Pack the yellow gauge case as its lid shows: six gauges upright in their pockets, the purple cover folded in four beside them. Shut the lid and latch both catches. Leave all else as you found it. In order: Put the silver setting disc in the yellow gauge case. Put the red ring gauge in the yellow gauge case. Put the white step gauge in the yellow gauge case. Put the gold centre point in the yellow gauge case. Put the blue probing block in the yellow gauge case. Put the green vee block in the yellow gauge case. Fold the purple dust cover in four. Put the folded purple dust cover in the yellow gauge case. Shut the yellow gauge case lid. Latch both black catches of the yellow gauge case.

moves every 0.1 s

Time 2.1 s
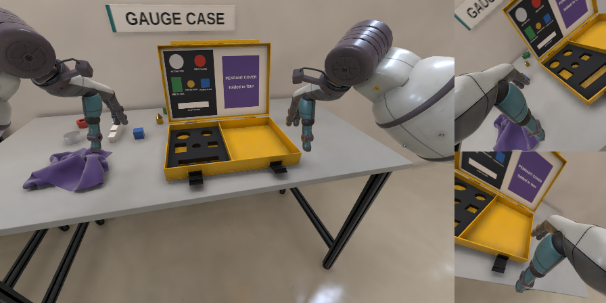C535 R553569376500600500499500600119t521486652i530630654m506630655e639566290 L420566369500600501500501400119t522514652i530370654m506370654e351571272 E500535

hold
B500501499
B502504498
B504508495
B506513493
B508517490
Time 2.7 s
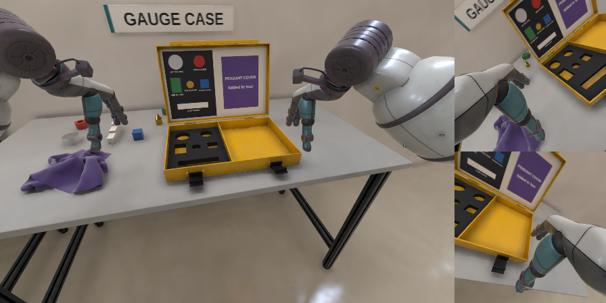C535 R552569376499600500499500600119t521486652i530630654m506630655e638566290 L420565369500600501500501400119t522514652i530370654m506370654e350571272 E500535

B509521488
B511524485
B513528483
B514531482
B515533481
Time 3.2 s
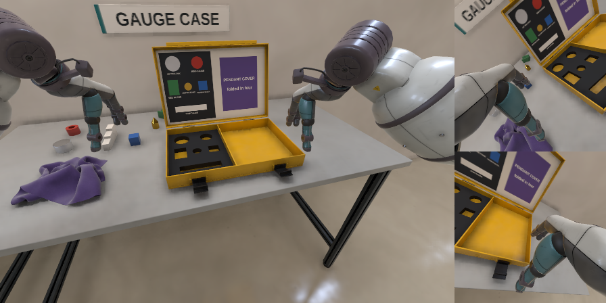C535 R552569376499600500499500600119t521486652i530630654m506630655e638566290 L420565369500600501500501400119t522514652i530370654m506370654e350571272 E500535

B517535479
B518538477
B518539476
B519540476
B519541476
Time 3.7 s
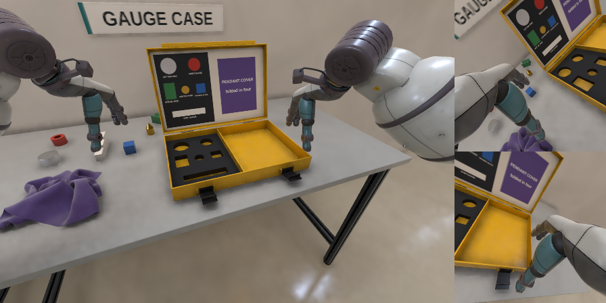C535 R553569376500600500499500600119t521486652i530630654m506630655e639566290 L420566369500600501500501400119t522514652i530370654m506370654e351571272 E500535

B519541476
B519540476
B519540477
B518539477
B517537478
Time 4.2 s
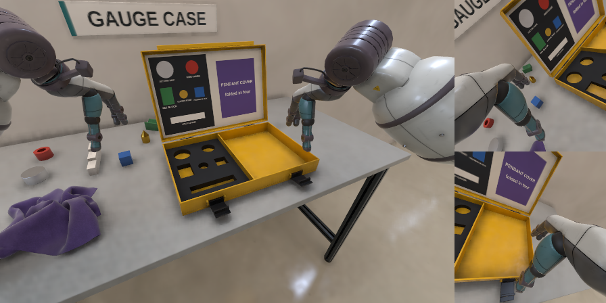C535 R553569376499600500499500600119t521486652i530630654m506630655e639566290 L420566369500600501500501400119t522514652i530370654m506370654e351570272 E500535

B516534479
B515532481
B514529482
B512526484
B510523487
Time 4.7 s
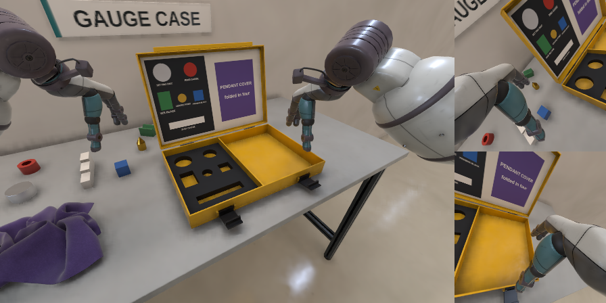C535 R553569376500600500499500600119t521486652i530630654m506630655e639566290 L420566369500600501500501400119t522514652i530370654m506370654e351570272 E500535

B508519489
B507515491
B505511493
B503507496
hold
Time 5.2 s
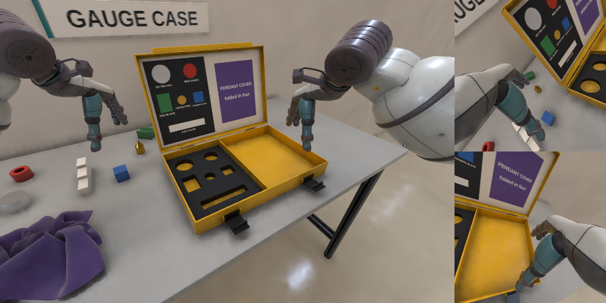C535 R553569376500600500499500600119t521486652i530630654m506630655e639566290 L420566369500600501500501400119t522514652i530370654m506370654e351570272 E500535

hold
hold
hold
hold
hold
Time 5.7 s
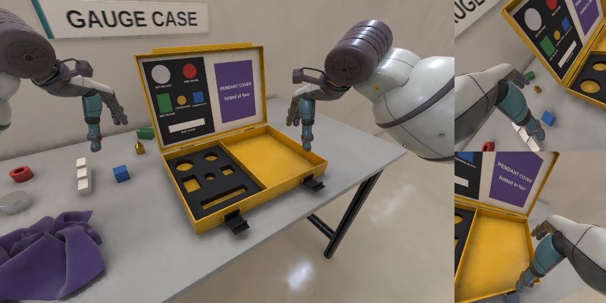C535 R553569376500600500499500600119t521486652i530630654m506630655e639566290 L420566369500600501500501400119t522514652i530370654m506370654e351571272 E500535

R500497500e501495499 L500497500
R500490499e502485498 L500490499e505500502
R500481499e503475496 L500481499e509496504
R500475499501500500500e503469496 L500475499e510491504
R501470500e502467497 L500470500e509485505
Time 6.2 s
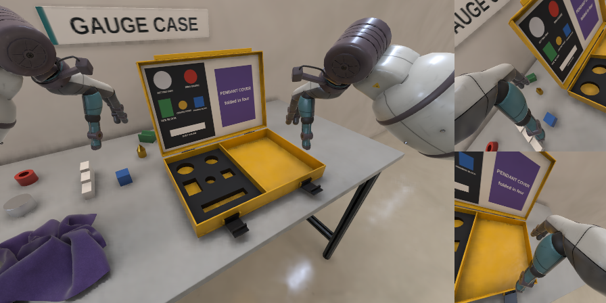C535 R552568377500600501499499600119t521486652i530630654m506630655e639563291 L420564371500600501500501400119t522514652i530370654m506370654e353574275 E500535

R501472500e501470498 L501473500e508485505
R500476500e500474498 L500476501501500500500e506484503
R500481500e500477497 L500481500e505485500
R500479500e500476497 L500479500e505484501
R500478500e500475497 L500478500e505483502
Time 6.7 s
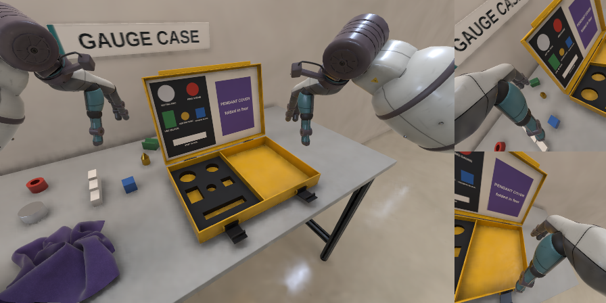C535 R552567380500600501499499600119t521486652i530630654m506630655e639561292 L420563373501600502500502400119t522514652i530370654m506370654e357577279 E500535

R500479500e500476497 L500479500e505483502
R500480500e500476497 L500480500e506484502
R500480501e500476497 L500480500e506484502
R500482500e500476497 L500481501e506485502
R500487500e501479496 L500487500499500500500e506488500
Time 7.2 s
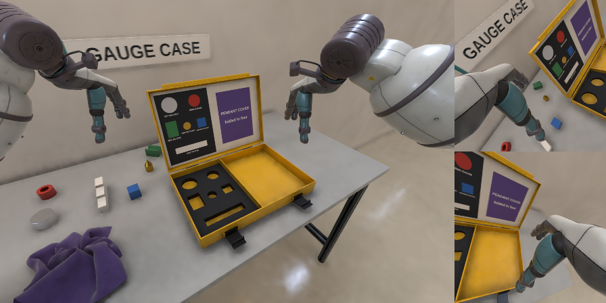C535 R552567382500600501499499600119t521486652i530630654m506630655e639559294 L420563376501600502500502400119t522514652i530370654m506370654e359580282 E500535

R501495500499500500500e501487496 L500495500e506495500
hold
hold
L500499501
hold
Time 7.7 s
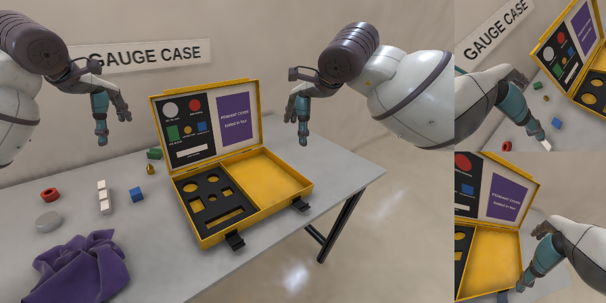C535 R553570383500600500499500600119t521486652i530630654m506630655e640560294 L420566377501600501500501400119t522514652i530370654m506370654e361583283 E500535

hold
hold
Li501500500
Li502500500m501500500
Li503500500m502500500
Lm503500500
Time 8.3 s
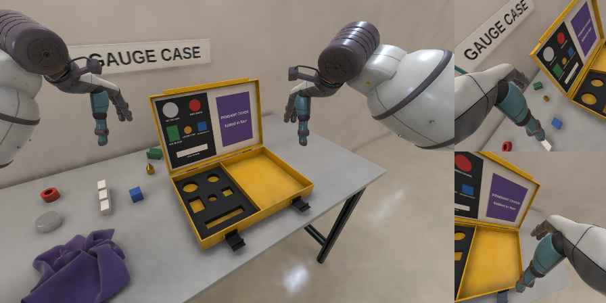C535 R553570383500600500499500600119t521486652i530630654m506630655e640560294 L420566377501600501500501400119t522514652i532371654m507370654e361583283 E500535

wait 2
Li501500500
hold
R502496497501500502500t500502501i500498501m500497500 L497503498500501501500t500498501i500505501m500503500
R508488489503501505500t500506501i500494501m500494500 L488510493500503501500t500494501i500509501m500506500
R515478480504501509500t500509501i500491501m500491500 L478519486500506500500t500491501i500511500m500509500
R521469470506501513500t500510501i500490500m500490500 L468527480500509500500t500489501i500510500m500510500
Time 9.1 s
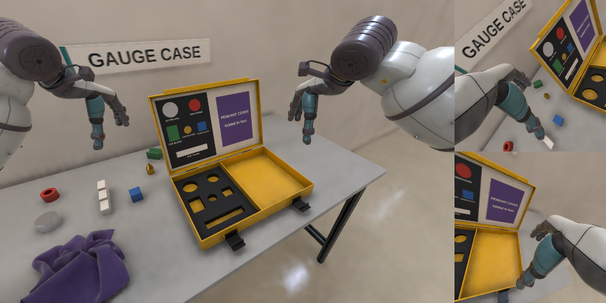C535 R555565379493600504500496600111t522493653i530623655m506624654e644559288 L416570374500600501496501400111t522509653i533380655m509376654e357584276 E500535

R524464465507501516500t500510500i500490500m500489500 L462531476500511500500t500489501i500510500m500511500
R526462463507502517500t500510500i500490500m500489500 L460533476499511500500i500506500m500511500
R527462464507502518500t500511500i500490500m500489500 L461533477499511500500i500505500m500505500
R527463465507502518500t500511500i500490500m500489500 L461534478499511499500t499499498i500503500m500505500
R526464466506501517500t500511500i500490500m500489500 L462533478500510499500t500495499
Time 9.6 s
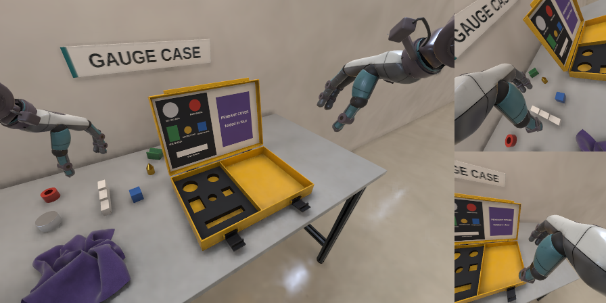C535 R567547363466593517506484599077t522509653i530606655m506607654e663555261 L396587363500600501477501403087t522497654i533391655m509389654e342586249 E500535

R523466467506501516500t500510500i500489500m500489500 L464531479500510500500t500498499m500503500
R522468469506501515500t500508500i500496500m500495500 L467529480499509500500t500496500e481479453
R522470470506501514500t500502500i500496500m500496500 L468528481499509500500t500496500i500503500m500503500e487486460
R522470471505501514500t500502500 L467527482499509500500t500498500i501500500m500501500e500514470
R520472473505501514500i500496500 L466529480499508500500i500499500e509534475
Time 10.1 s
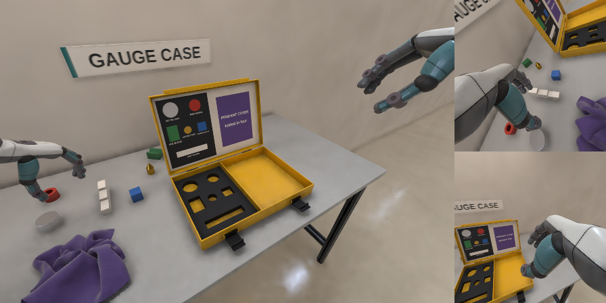C535 R577530347445579527513476596058t522519653i530597655m506597655e673542227 L379602353500600501461501408078t522491653i534393655m509393654e335582227 E500535

R516476478504501512500t500511499i500491499m500495499 L461529478499506500500i500499500m500499500e508529473
R512484485503501508500t500501500i500499500m500499500 L462525478
R506492493i500503500m500501500 L469519482499501501500
Ri500505500 L480512489
L491506496
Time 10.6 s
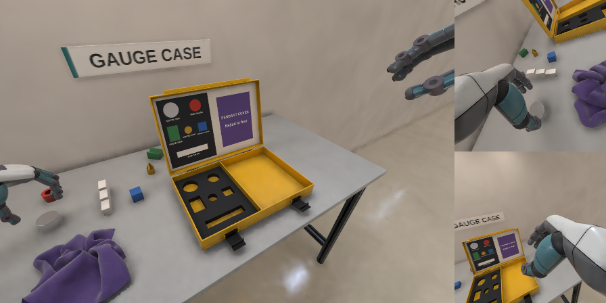C535 R582522341437571532517473595054t521521653i530595655m506596654e673532209 L363613343500600501456501410080t522492653i534392655m509392654e339593215 E500535

hold
hold
hold
R500500499
hold
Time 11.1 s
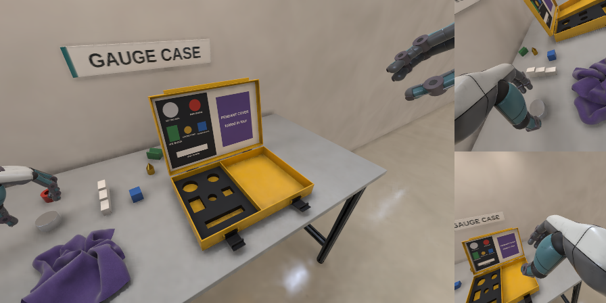C535 R582522341437571531517473595055t521520653i530596654m506596654e673532209 L362613343500600500456500410080t522492653i534392655m509392654e339592214 E500535

R500500500500500501500
R498500500500500502500
R495500499498499505500
R490499499497499508500
R486498498495498512500
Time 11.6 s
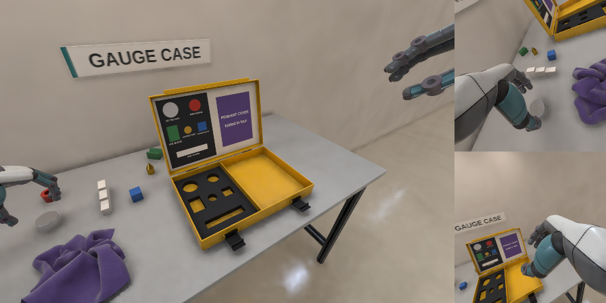C535 R580522340432567529518476596055t521520653i530596654m506596654e673532209 L362613343499600500456500410080t522492653i534392655m509392654e339592214 E500535

R482497497494498516500
R479496497492498520500
R477494496490498523500
R476492496488498526500
R475489496486497529500
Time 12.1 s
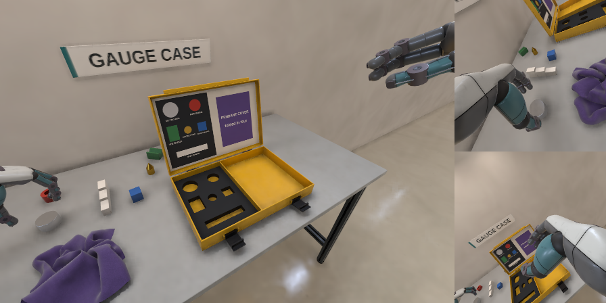C535 R568519338411543518519498598055t521520653i530596654m506596654e673534212 L362613343499600500456500410080t522492653i534392655m509392654e339592214 E500535

R475487497483497531500
R477486498481498534500
R480485500478498536500
R484484503476498538500
R488483507473498539500
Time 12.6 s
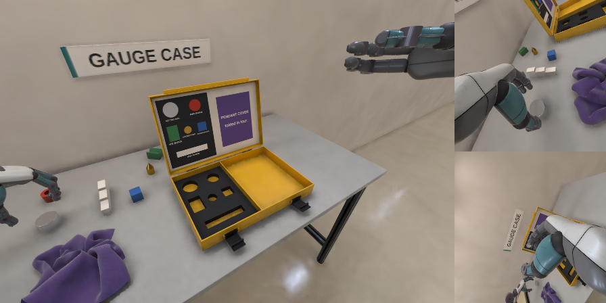C535 R557509337401489508503540592055t522520653i530596654m506596654e674538218 L362613343499600500456500410080t522492653i534392655m509392654e339592214 E500535

R491485510471499540500
R495488514469499541500
R499493518466499541500
R502499522464499541500e498508515 Le500500499
R504506525463499541500e499506515
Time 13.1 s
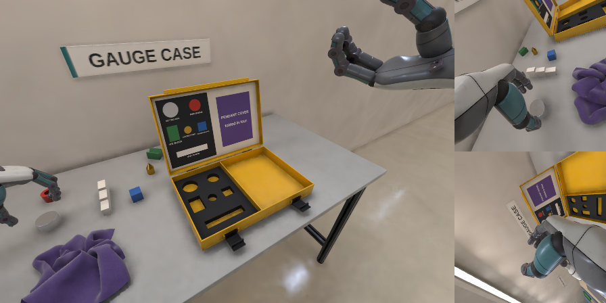C535 R556501345428436529460571558055t522520653i530596654m506596654e673543225 L362613343499600500456500410080t522492653i534392655m509392654e339592214 E500535

R505512527460500542500
R505523529458500541500
R504529527459500539500
R502537525459501538500
R500543522458501536500
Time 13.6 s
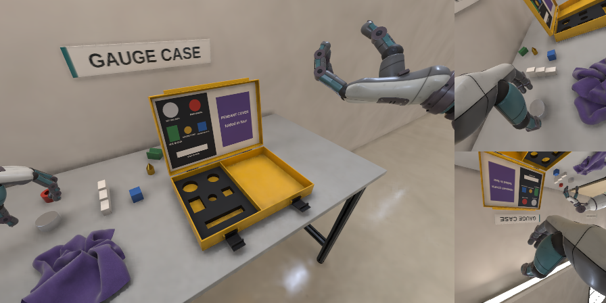C535 R560513361476441577413549511055t522520653i530596654m506596654e672548234 L362613343499600500456500410080t522492653i534392655m509392654e339592214 E500535

R497548518459501534500
R494551513459502532500
R491555508460503530500
R489554503461503527500
R487554498462503525500
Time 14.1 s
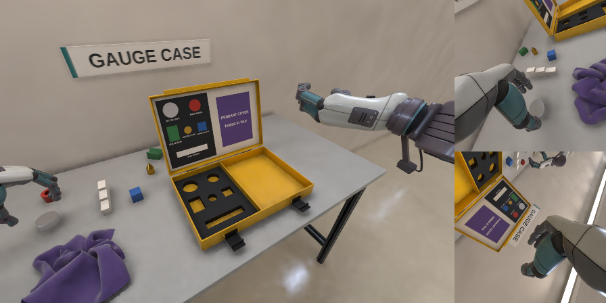C535 R557542369497501600400496497055t522520653i530596654m506596654e670552241 L362613343499600500456500410080t522492653i534392655m509392654e339592214 E500535

R485550494464504523500e497503512
R484548490466504521500e496503512
R484543488469504518500e497502511
R485539485471504515500
R485534484474504513500
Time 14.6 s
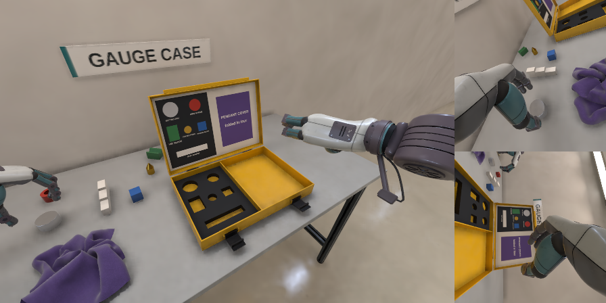C535 R549567363494554584408465516055t522520653i530596654m506596654e668554246 L362613343499600500456500410080t522492653i534392655m509392654e339592214 E500535

R487529485477504511500
R489525486480503509500
R491520488483503508500
R493515490487502506500
R495510492491501504500
